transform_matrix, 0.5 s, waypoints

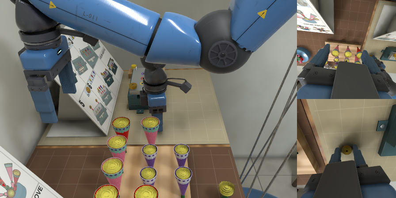R 430 -50 804, 0 0 -100, 21 -98 0, 38. L 595 187 1039, 0 0 -100, 0 -100 0, 94. Base. Camera 343 629 1343, 13 -83 -55, -99 -12 -5
right matrix: 0.978 0.207 0.000 0.430 0.207 -0.978 -0.001 -0.050 0.000 0.001 -1.000 0.804; gripper: 0.038
left matrix: 1.000 0.000 0.000 0.595 0.000 -1.000 0.000 0.187 0.000 0.000 -1.000 1.039; gripper: 0.094
base: 0.000 0.000 0.000

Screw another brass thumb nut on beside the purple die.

right matrix: 0.974 0.229 0.002 0.429 0.229 -0.974 0.002 -0.050 0.002 -0.002 -1.000 0.799; gripper: 0.000
left matrix: 1.000 0.000 0.000 0.595 0.000 -1.000 0.000 0.187 0.000 0.000 -1.000 1.040
